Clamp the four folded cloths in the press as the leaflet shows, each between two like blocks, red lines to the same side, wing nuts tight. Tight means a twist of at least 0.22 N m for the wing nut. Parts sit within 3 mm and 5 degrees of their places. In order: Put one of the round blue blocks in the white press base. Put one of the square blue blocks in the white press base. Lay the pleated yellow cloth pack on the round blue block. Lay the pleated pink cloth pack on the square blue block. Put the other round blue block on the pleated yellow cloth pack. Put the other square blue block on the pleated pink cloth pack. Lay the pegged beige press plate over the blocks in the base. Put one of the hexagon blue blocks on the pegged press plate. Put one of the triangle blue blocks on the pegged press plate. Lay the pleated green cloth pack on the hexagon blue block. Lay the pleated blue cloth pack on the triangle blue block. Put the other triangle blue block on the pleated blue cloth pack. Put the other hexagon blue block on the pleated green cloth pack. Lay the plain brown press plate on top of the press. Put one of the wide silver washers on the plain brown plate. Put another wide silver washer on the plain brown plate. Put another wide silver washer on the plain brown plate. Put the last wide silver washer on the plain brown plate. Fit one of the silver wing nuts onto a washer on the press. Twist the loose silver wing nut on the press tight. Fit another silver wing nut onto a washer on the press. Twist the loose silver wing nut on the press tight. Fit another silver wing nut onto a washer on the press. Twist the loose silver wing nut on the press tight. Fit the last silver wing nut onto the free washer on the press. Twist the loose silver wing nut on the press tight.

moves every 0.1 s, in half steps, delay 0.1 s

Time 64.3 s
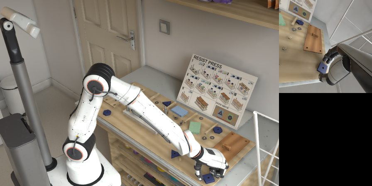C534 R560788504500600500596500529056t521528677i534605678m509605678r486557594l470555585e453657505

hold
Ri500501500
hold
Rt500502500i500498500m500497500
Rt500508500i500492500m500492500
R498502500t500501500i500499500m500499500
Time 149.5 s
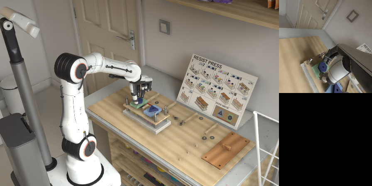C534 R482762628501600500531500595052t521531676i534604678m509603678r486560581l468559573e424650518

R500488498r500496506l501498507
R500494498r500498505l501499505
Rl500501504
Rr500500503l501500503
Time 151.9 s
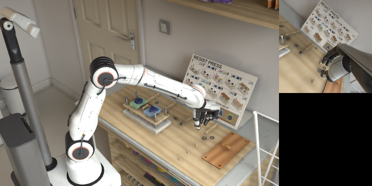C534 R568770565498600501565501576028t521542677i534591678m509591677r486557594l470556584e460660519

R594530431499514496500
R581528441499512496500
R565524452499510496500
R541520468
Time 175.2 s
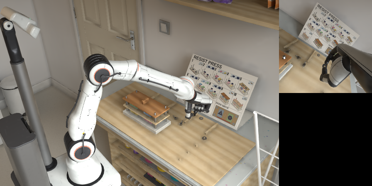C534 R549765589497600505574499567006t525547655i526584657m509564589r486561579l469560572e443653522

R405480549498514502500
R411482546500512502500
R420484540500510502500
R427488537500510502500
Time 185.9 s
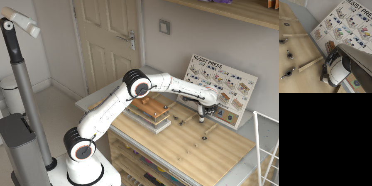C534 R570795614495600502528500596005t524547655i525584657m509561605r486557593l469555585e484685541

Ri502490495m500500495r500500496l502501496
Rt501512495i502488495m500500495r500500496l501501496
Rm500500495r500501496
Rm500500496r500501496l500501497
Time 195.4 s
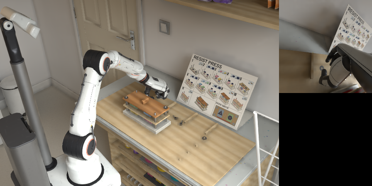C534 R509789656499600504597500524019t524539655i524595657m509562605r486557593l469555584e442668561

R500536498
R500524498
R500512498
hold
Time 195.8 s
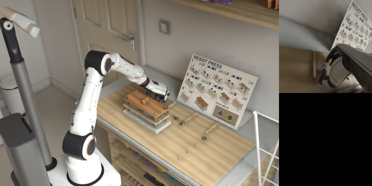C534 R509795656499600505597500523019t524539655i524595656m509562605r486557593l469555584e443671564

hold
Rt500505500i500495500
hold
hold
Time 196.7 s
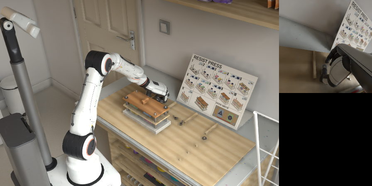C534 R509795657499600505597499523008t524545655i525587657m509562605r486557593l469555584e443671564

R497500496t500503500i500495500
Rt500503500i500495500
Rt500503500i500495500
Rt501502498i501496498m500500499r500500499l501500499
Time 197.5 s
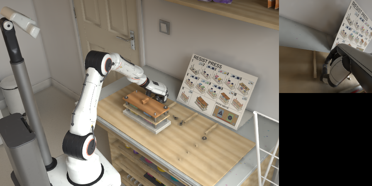C534 R509795657499600505597499523005t524547655i525584657m509562599r486557588l470557580e443671564

Rm500500496r500501496l501501497
Rm500500496r500501496l500501497
Rm500500496r500501496l500501497
R500488498m500500496r500501496l500501497
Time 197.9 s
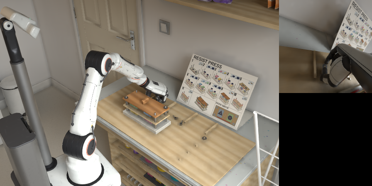C534 R509795657499600505597499523005t524547655i526584657m509562595r486558584l470558576e443671564

R500470498m500500496r500501496l500501497
R500442498
R497416496m500501497r499502498l500501498
R497398496500488500500
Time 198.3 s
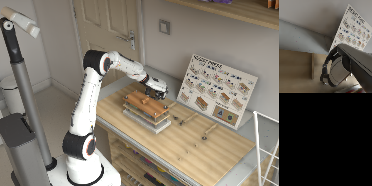C534 R509781657499600505597499525005t524547655i526583658m509563590r486560580l469559573e441667559

R495394497500468500500
R480404489500456502500
R452422480500454502500
R426446470500454500500
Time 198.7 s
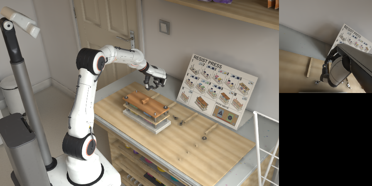C534 R504764655498600505587499550006t524547655i526583658m509563589r486560580l469560572e437658546

R409470465500454500500
R409488465500456502500
R422496469499462504500
R441502476499472504500
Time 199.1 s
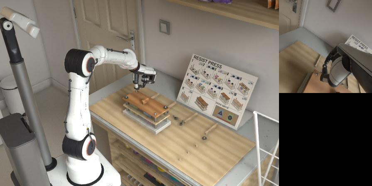C534 R485760648498600504567499574005t524547655i526583658m509563589r486560580l469560572e429653532

R463508484500482502500
R480508491500490502500
R493504495
hold
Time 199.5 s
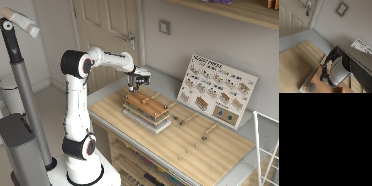C534 R480761646497600503560499580005t524547655i526583658m509563589r486560580l469560572e428652530

hold
R499498496500500502500
hold
R500498498
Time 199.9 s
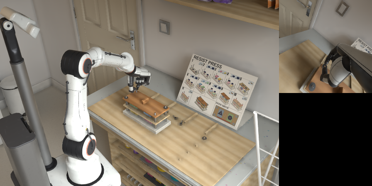C534 R480761646496600503560500580005t524547655i526583658m509563589r486560580l469560572e428652530

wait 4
R500500498
R500504498
R500508498t503512494i502488493m500501500r500501499
R500508500
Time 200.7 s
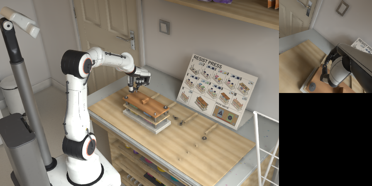C534 R480762647496600503560500580006t524547655i526583658m509563589r486560579l469560572e428652530

R498504500t502510495i501490494
R497500496t501507497i500493496m500500499
R501500492t501506497i500495497
R505500493
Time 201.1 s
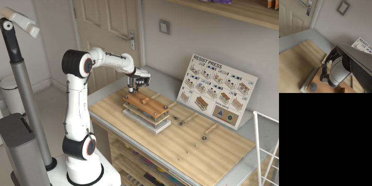C534 R480763646496600503560500580006t525546655i525583657m509564588r486561579l469560572e428652531

R506500497
R504500499
R500500502
R496500501
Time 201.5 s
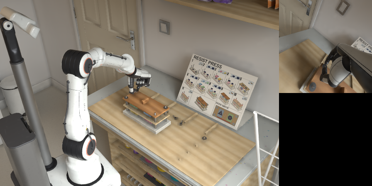C534 R480764647496600503560500580006t525546655i525583657m509564588r486561579l469560572e429652531

hold
R497500496m500500501
Rt501508497i501494497
R499502496t501506498i501495498
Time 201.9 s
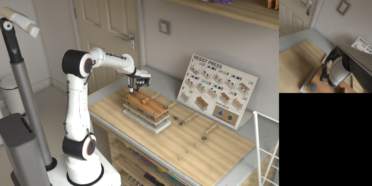C534 R480764647496600503560500580006t525546655i525584657m509564589r486561579l469560572e429652531

R502504498t501507498i501494498
R502508498t501506498
R500508498
R499508496
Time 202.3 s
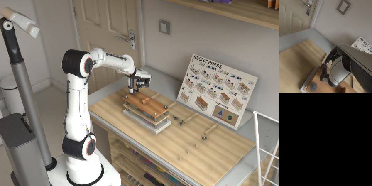C534 R480765647496600503560500580006t525546655i525583657m509564589r486561579l469560572e429653532

R500504498
Rt501507497i501494497
Rt501508496i501493496
Rt501509496i502492496
Rt501510496i502491496
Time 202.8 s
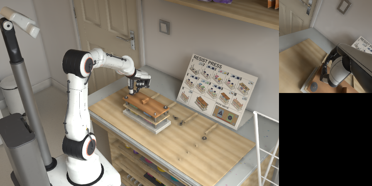C534 R480766647496600504560500580006t525546655i525583657m509564589r486561579l469560572e429653532

Rt501505498i501495498
R500498498t500500501i499500500
Rt500499500i499501500
R500496498t500498500i500502500
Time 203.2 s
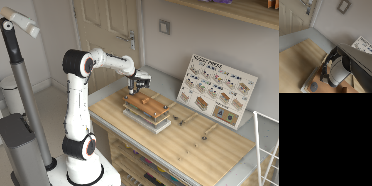C534 R480766647496600503560500580007t525546655i525584657m509564589r486561579l469560572e429653532

Rt500497500i500503500
Rt500496500i499506500m500499502r500499502l500499502
R503488495500498500500t500493500i499509500m500499508
R508470490500496500500t500495500m500497510r500497509l501497507
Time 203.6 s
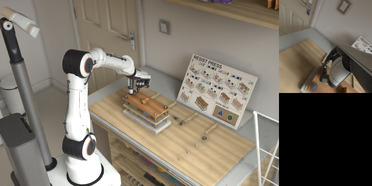C534 R480766647496600503560500580012t525543655i525589657m509563591r486560580l468559573e429652532

R521458480502492500500m500499510r500498506l502496506
R539460465500486500500m500500508l501498507
R551464455500482502500r500500503l501499506
R556468450500482502500l500501504
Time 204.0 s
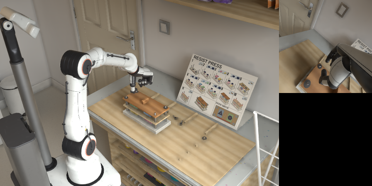C534 R486758641496600503553499585019t525538655i524594657m509561603r486558587l469555581e429651526

R560472447500480500500m500500501r500500503l501500502
R561478445500480500500m500500501r500500503
R571486439500478500500r500500503
R577500432498476500500r500500503
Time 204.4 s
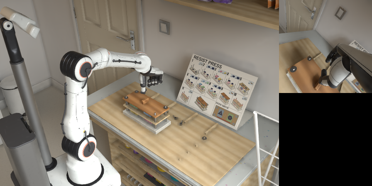C534 R499753630495600503540499592019t525538655i524594657m509562605r486558591l470555584e431651523

R583516427498474500500
R585528426500472500500
R585534426500470500500
R584536424498472500500
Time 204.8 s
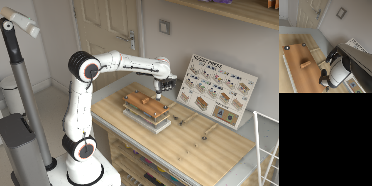C534 R517757615495600503520499598019t525538655i524594657m509562605r486557594l470555584e442654526

R584536424498472500500
R584536424498472500500
R584536424498472500500
R583536427498472500500
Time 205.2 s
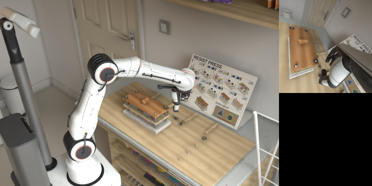C534 R535764598494600501498499600019t525538655i524594657m509562605r486557594l470555584e460661528

R585536426498472500500
R585536426498472500500
R583536427498472500500
R577536432498474500500
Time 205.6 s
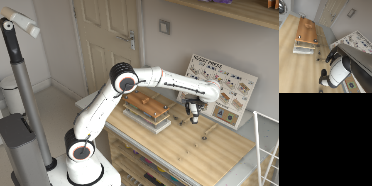C534 R556773580493600500474498597019t525538655i524594657m509562605r486557594l470555584e480674526

R563542442498478498500
R544546460498480498500
R525544477498486498500
R509534492
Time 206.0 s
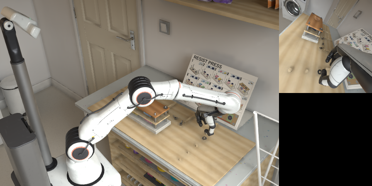C534 R566782571494600499461498592019t525538655i524594657m509562605r486557594l470555584e492688525

R498518500498498498500
R496504501
hold
hold
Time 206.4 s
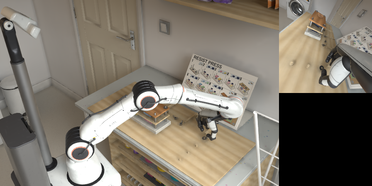C534 R567785570494600498459499591019t525538655i524594657m509562605r486557594l470555584e493689526

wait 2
R498498500
R496498503
hold
R498498500
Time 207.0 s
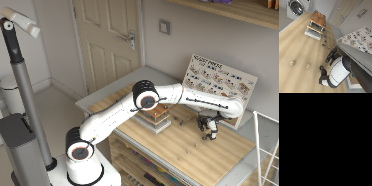C534 R567785571494600498460499591019t525538655i524594657m509562605r486557594l470555584e492689526

hold
hold
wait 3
R496516499
R496532499
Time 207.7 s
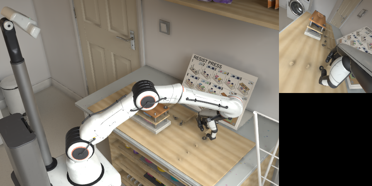C534 R567787571494600498459499591019t525538655i524594657m509562605r486557594l470555584e493689526

R496536499
R496526499
R496514499
hold
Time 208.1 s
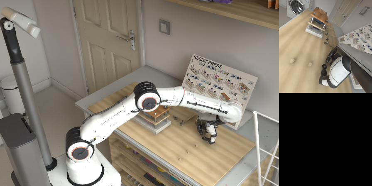C534 R566793571494600498459499591019t525538655i524594657m509562605r486557594l470555584e494691526

hold
Rt500503499i500497499
Rt500505499i501494499
hold
Ri500495500
Rt500502500i500496500
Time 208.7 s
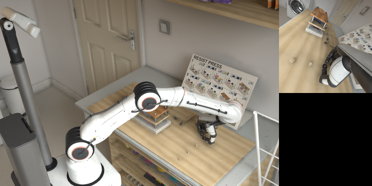C534 R566793571494600498459499591012t525543654i525589656m509562605r486557594l470555584e494691526

Ri500496500
Rt500503500i501495500
Rt499504500i500495500
Ri500495500
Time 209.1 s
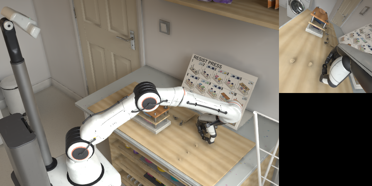C534 R566793571494600498459499591005t525546654i526583657m509562605r486557594l470555584e494691526

Rt500504500i501495500
Rt500501499i500498499
Rt501503498i501497497m500500497r500500497l500500498
Rt501505498i501495497m500500496r500500496l500501497
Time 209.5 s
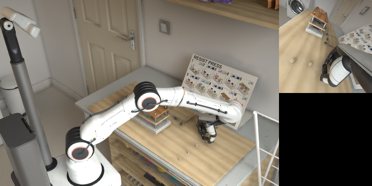C534 R566793571494600498459499591004t524547655i526582657m509562605r486557594l470555584e494691526

Rm500500496r500500496l500501497
Rm500500497r500501497l500501498
hold
hold
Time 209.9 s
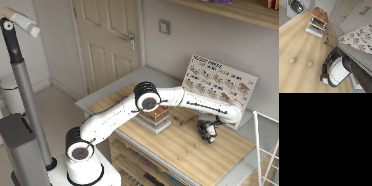C534 R566793571494600498459499591004t525547655i526582657m509562600r486558588l469557580e494691526

R498496498
R498490498
R498484500
R498484500
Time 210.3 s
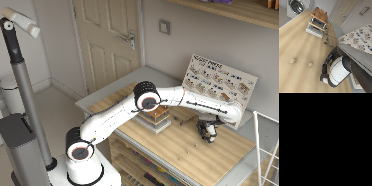C534 R566791571494600498459499591004t525547655i526582657m509562600r486558588l469557580e493691526

R498488500
hold
hold
hold
R498480500
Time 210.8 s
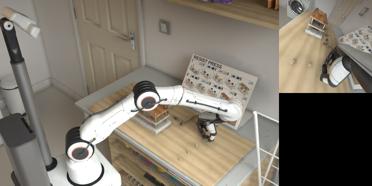C534 R566790571494600498459499591004t525547655i526582657m509562600r486558588l469557580e493690526

R498458500500502500500
R492430501500510500500
R482416503500520500500
R459422511500530500500
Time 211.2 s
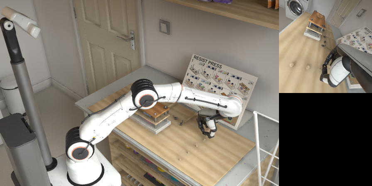C534 R565779571494600499464499593004t525547655i526582657m509562600r486558588l469557580e487682525

R436442519500536500500
R417460527500540500500
R406472531500542500500
R402478529500542498500
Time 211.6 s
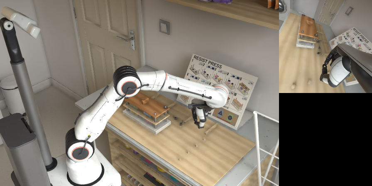C534 R551768576494600500492500600004t525547655i526582657m509562600r486558588l469557580e466663523

R402480529500542498500
R400480530500542500500
R400482530500542500500
R402480529500542500500
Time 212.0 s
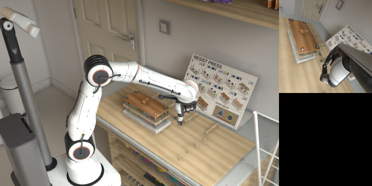C534 R530764583495600501525500597004t525547655i526582657m509562600r486558588l469557580e440652519

R404480529500540500500
R415484527500536500500
R427488523500530500500
R448496515500522500500
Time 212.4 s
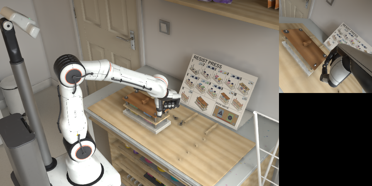C534 R510761590496600502552500585004t525547655i526582657m509562600r486558588l469557580e419650511

R469504509500514500500i500496499m500500499l501500499
R487506504
hold
hold
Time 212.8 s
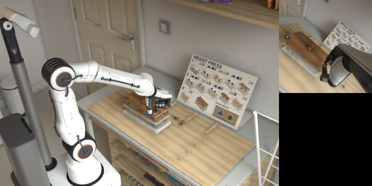C534 R504762592496600503560500580004t524547655i525582657m509562599r486558588l470557580e415650509

hold
hold
hold
R502500498
hold
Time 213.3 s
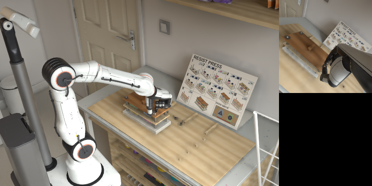C534 R505762591496600503560500580004t524547655i525582657m509562599r486558588l470557580e416650509

R500500498
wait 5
R500502498
R500504500
R500506500
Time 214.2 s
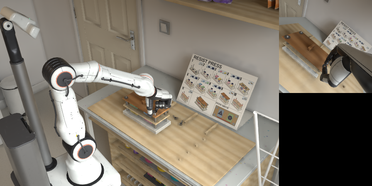C534 R505763592496600503560500580004t524547655i525582657m509562599r486558588l470557580e416650509

R500506502
R498506500
R497502496
R499500494
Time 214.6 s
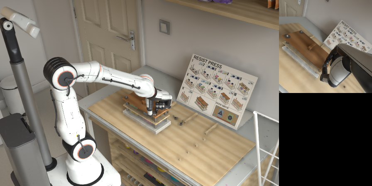C534 R504764592496600503560500580004t524547655i525582657m509562599r486558588l470557580e416650509

R503502495
hold
R504500501
R501500504
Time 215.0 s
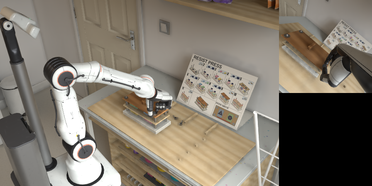C534 R505764591496600503560500580004t524547655i526582657m509562599r486558588l470557580e417650510

R498500502
R496500501
R497500496
R497502496
